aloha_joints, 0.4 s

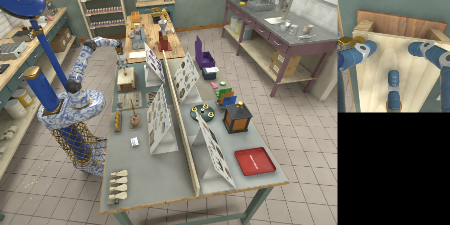R joints -57 49 -3 67 2 63 77, 390 484 104, 1 0 -100, 93 -38 0, 48, tips 0 -35 148, 27 16 147, -27 15 147. Torso joints 576. Base. Camera 652 -1268 1095, 6 72 -70, 99 -14 -6
[-0.999, 0.860, -0.045, 1.178, 0.034, 1.099, 1.343, 0.34, 0.000, -0.035, 0.148, 0.027, 0.016, 0.147, -0.027, 0.015, 0.147, 0.576, 0.000, 0.000, 0.000]

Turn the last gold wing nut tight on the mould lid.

[-1.033, 0.754, -0.046, 1.379, 0.030, 1.006, 1.371, 0.31, 0.000, -0.029, 0.146, 0.026, 0.016, 0.147, -0.026, 0.016, 0.147, 0.576, 0.000, 0.000, 0.000]
